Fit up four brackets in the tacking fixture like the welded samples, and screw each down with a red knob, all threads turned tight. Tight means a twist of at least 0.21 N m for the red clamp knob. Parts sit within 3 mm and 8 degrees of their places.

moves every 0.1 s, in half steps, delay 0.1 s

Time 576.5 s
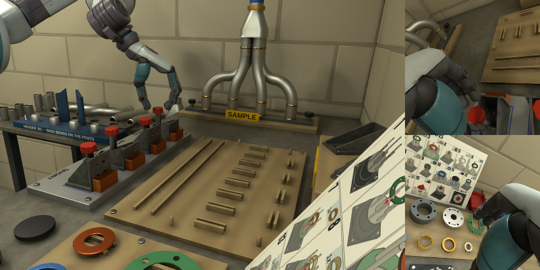C519 R412494305500600499570499429119t521486652i530630654m506630655e304490269 L468548453500600498406500467037t522471653i534414654m509413655e411445546

L498502500502470501500
hold
L499500502502500500500
hold
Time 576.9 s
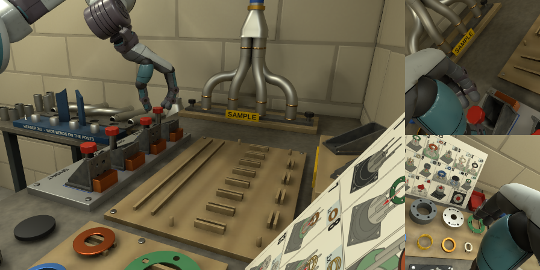C519 R412494304500600500571500429119t521486652i530630654m506630655e304490269 L468549453500600499420500440037t522471653i534414654m509413655e415439534

hold
L501510498t500499500i500501500m500502499
L500516500t500496500i500504500m500505499
L500514502m500505500
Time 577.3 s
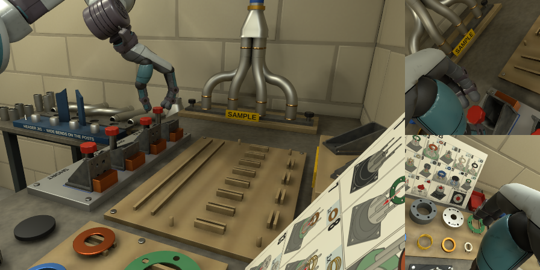C519 R412494304500600500570499429119t521486652i530630654m506630655e304490269 L468549453500600500420501440037t522471653i534414654m509414654e415439533

Lt500496500i500504500m500504500
Lt500497500i500504500m500504500
Lt499497500i500504500m500504500
Lt499497500i500504500m500504500
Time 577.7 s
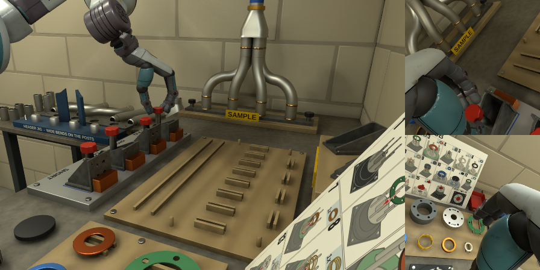C519 R412494305500600500570499429119t521486652i530630654m506630655e304490269 L468551453500600500420500440027t522466653i534419654m509419654e416440532

Lt499500500i500505500m500499500
Lt500497499i499501499m500502499
L498500500498506500500t501487497i499505498m500506498
L500500500499544502500t502483496i499506498m500509497
L500500500500584500500i499507498
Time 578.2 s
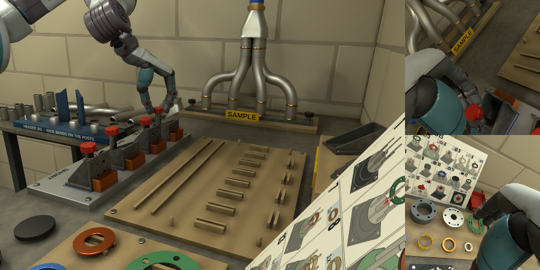C519 R412494304500600500570499429119t521486652i530630654m506630655e304490269 L468551453500600500419500441022t521464653i534422654m509421654e416440533

L500500502498602500500i499508498
L500500502498600498500t501482495i498509498m499510497
L500500500498592499500t501479494i498510497m499511496
L500500498498584500500t500478493i498511497e455562582
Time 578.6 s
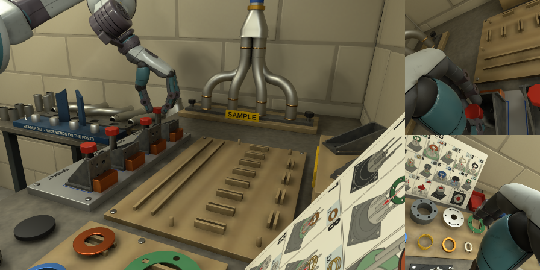C519 R412493305500600500571499429119t521486652i530630654m506630655e304490269 L468551453500600501400500500020t523463653i534423654m509422654e408452555

L500500498498578500500e461544560
L500500500498572500500
L500500500498566500500
L501500498498562500500
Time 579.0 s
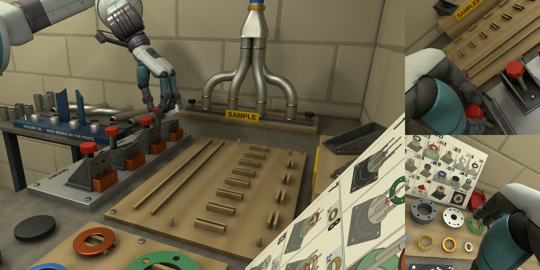C519 R412494305500600500571499429119t521486652i530630654m506630655e304490269 L468551454501600500415500553020t522463653i533423654m508423654e400462568

L501500498498560500500e501550522
L501500498498562500500e512586526
L500500498500564502500e521592520
L500500498500564502500
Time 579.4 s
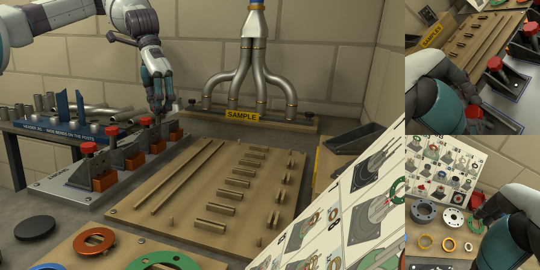C519 R412494305500600500571499429119t521486652i530630654m506630655e304490269 L468551454501600500446501584020t522463653i533424654m508423654e400473573

L500500498500568502500
L500500498500572502500
L500500498500574502500
L500500498500580502500
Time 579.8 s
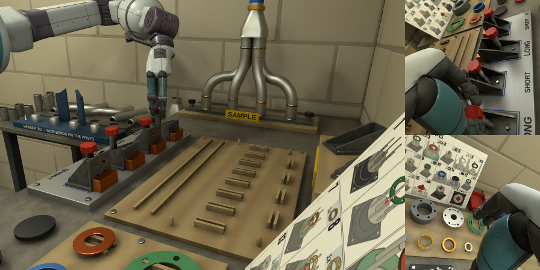C519 R412494305500600499570499429119t521486652i530630654m506630655e304490269 L468551454501600500490500599020t522463653i533424654m508423654e405481572

L500500498500590502500
L500500498500600502500t499477493i499509497
L499500496500606502500
L499500496502612501500
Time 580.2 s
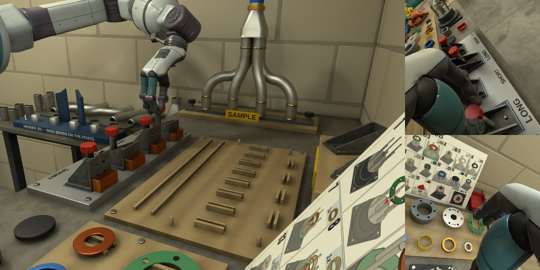C519 R412494305500600499570499429119t521486652i530630654m506630655e304490269 L468551454501600499549500587020t522463653i534423654m508423654e416477561

L499500496502614501500
L497500497502614501500
L497500497502614501500e549470400
L497500497504614499500e539462403
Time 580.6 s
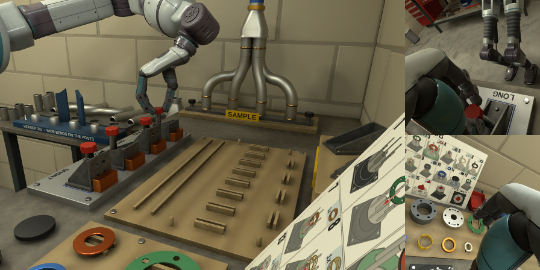C519 R412494305500600499570499429119t521486652i530630654m506630655e304490269 L468551454501600498596500528019t522463653i534423654m508423654e429472542

L497500497504614499500
L497500497504614499500
L498500499504614499500
L498500499504598499500
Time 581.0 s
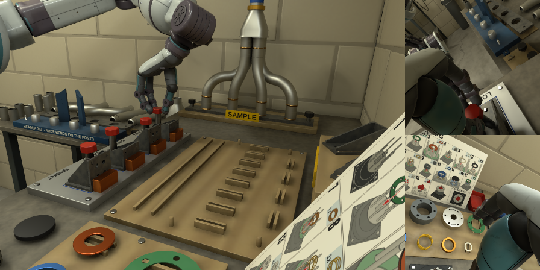C519 R412494304500600500570499429119t521486652i530630654m506630655e304490269 L468551453500600497587499451019t522463653i534423654m509423654e435466527

L498500499504558499500
hold
L498500499
hold
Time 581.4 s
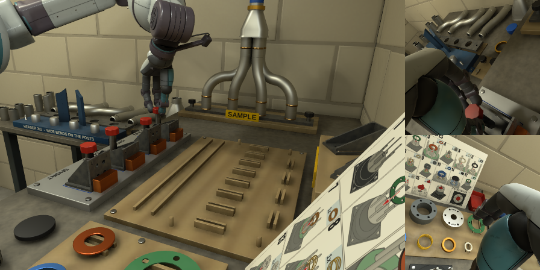C519 R412494305500600500570499429119t521486652i530630654m506630655e304490269 L468551453499600498557499418019t522463653i534423654m509423654e436464523

Lt499487496i499506498m500506497
L498496499t500498500i500501500m500501500
L498492499502494500500t500501500i500499500m500499500
L498488500502480500500
L498486500502458500500t500500499
